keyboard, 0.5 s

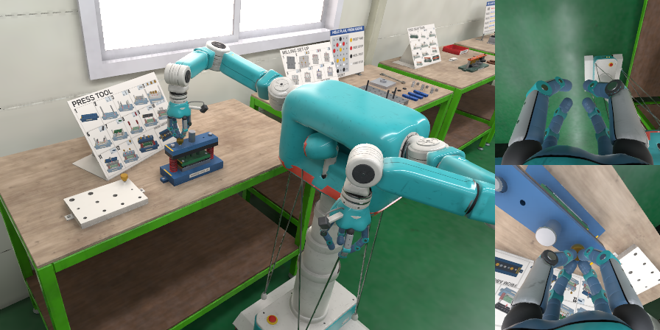R -194 629 1192, 1 100 -1, -79 0 -62, 7, tips 0 -10 124, 10 0 123, 0 10 124, -10 0 123. L 253 588 626, -1 100 -1, -99 -1 14, 26, tips 0 20 123, 19 0 123, 0 -19 123, -19 0 123. Base. Camera 801, 4 53 85, 100 -7 0

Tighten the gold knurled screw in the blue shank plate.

R> r1 k1 q60 j1
